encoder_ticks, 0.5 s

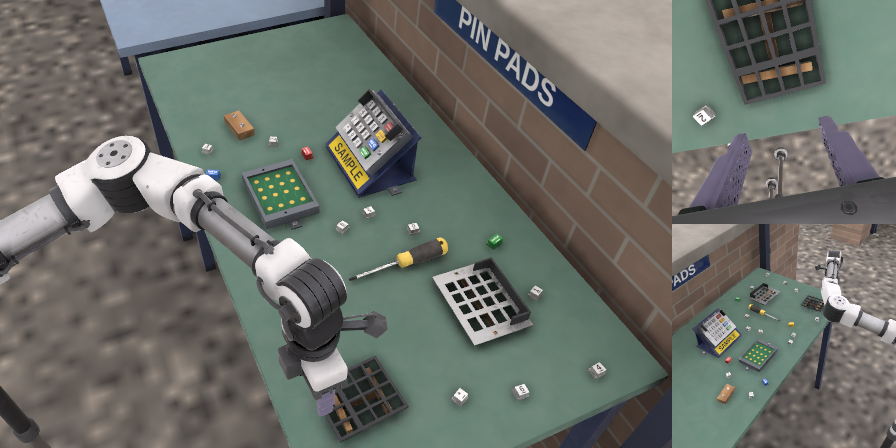R joints -41 101 87 86 -101 -93 -72, 804 -32 105, 0 -1 -100, 43 -90 1, 60. Torso joints 632. Base. Camera 826 -461 913, 1 68 -73, 100 -1 1
1584,3194,3042,3030,899,990,1232,60,632,0,0,2048

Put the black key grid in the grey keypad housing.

1620,3167,3079,2945,928,1020,1264,60,631,0,0,2048
